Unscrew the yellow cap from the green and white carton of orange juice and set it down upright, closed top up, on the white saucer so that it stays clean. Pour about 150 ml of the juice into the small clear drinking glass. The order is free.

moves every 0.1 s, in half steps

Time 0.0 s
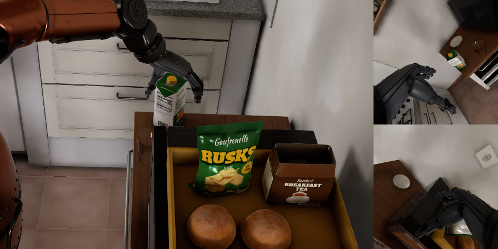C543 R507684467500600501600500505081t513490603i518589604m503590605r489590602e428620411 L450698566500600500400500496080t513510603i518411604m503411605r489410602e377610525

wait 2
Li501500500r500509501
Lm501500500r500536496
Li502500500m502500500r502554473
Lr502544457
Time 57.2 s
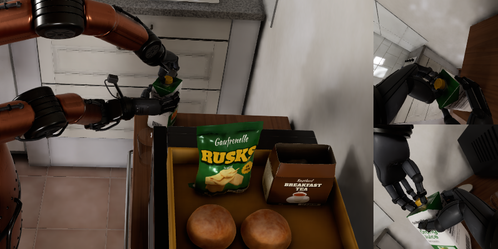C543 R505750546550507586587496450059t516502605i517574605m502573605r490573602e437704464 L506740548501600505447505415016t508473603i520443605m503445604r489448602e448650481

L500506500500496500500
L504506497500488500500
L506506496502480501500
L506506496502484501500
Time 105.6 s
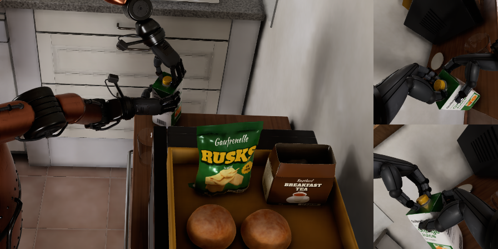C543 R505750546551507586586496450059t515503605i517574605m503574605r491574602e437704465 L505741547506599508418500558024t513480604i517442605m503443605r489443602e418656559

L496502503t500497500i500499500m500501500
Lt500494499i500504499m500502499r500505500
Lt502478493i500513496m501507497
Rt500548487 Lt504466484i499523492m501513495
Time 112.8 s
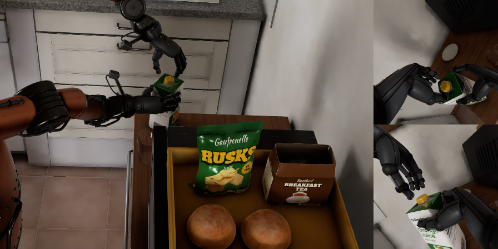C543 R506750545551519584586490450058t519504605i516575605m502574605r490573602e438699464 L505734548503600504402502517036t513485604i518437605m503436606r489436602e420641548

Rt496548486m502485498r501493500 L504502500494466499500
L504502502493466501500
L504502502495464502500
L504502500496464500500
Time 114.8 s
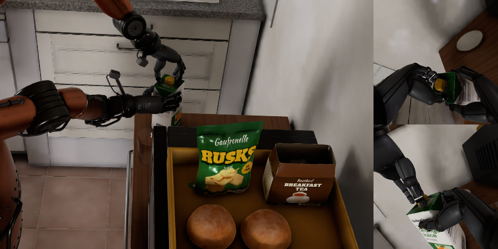C543 R506749545551519584586489450058t515504605i517575605m503575605r491574602e438699464 L506741548503600498405502470036t513485604i518437605m503436606r489436602e432637530

L500500500
hold
hold
Rt498547487i500473497m500484497
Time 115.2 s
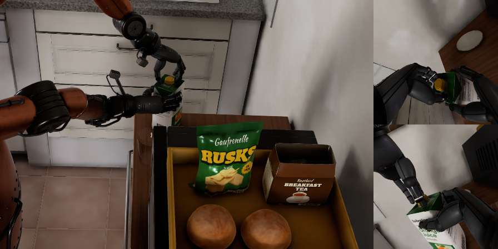C543 R506749545551519584586489450058t515504605i517575605m503575605r491575602e438699464 L506741548503600498405502470036t513485604i518437605m503436606r489436602e432637530

Rt498546487i500474496 L501502503
Rt498545488i500474497m500485497r500494500 L503502504
hold
hold
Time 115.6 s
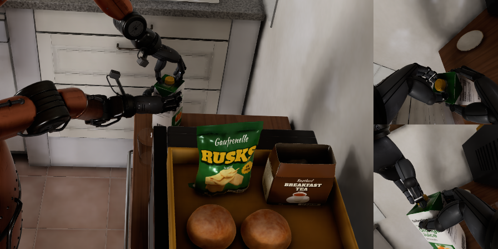C543 R506749545551519584586489450058t515504605i518575605m503575605r491575602e438699464 L507741548503600498405502470036t513485604i518437605m503436606r489436602e432638530

hold
L500500500496500498500t500488500i500512500m500513500r500512500
L499500502495500497500
Lt500488500i500513500m500513500r500512500
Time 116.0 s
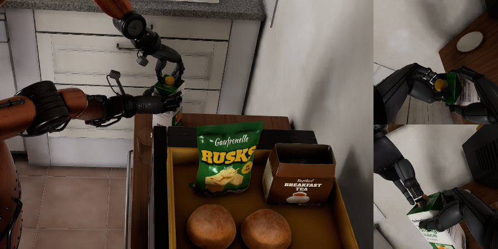C543 R506749545551519584586489450059t515504605i518575605m503575605r491575602e438699464 L507741548504600496405503469022t513479605i518443606m503445606r489444602e431638532

L499502502t500500499i500503499m500502499
L501504498t501483494i499512496m501505497r500505500
Lt504467485i498520491m501509495
Rt500544489i499475497 Lt506458477i498527488m501513494
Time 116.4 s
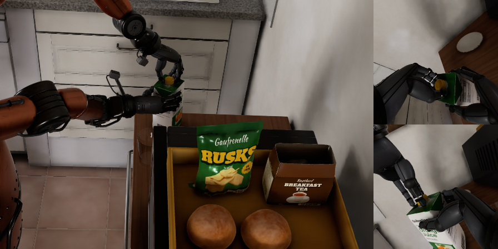C543 R506749545551519584586489450059t515504605i518575605m503575605r491575602e439699464 L507741548504600496405503469019t512477604i518444606m503447606r489451602e431638533

Li499527488
Li499528488m501514494r500501500
Lt505461478i498528487
hold
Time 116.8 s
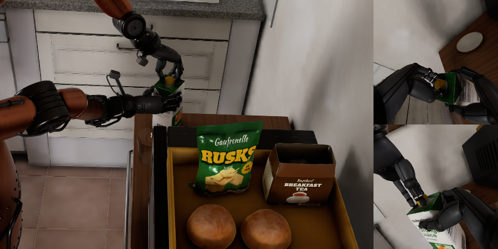C543 R506749545551519584586489450059t515504605i517575605m503575605r491575602e438699464 L507741548504600496405503469018t513476604i518444606m503446606r489453602e431638533

hold
L500504500500486500500
L500504500500470500500
Rt500546487i500473496 L501506498500464500500
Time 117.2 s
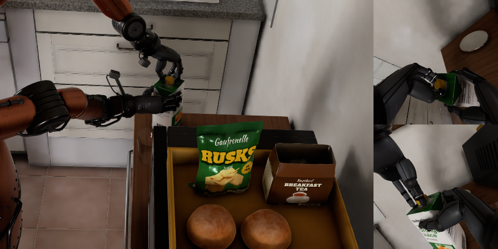C543 R506749545551519584586489450059t515504605i517575605m503575605r491575602e438699464 L507741548505600496408503460018t511476604i518444606m504446606r489453602e434637527

Rt501547486m500484497 L500506500502464501500
L499508502502464501500t509462478m500516492
L498508504502464501500
Rt501545488i499474497 L498508504501464503500t513462479i498527488m501517492
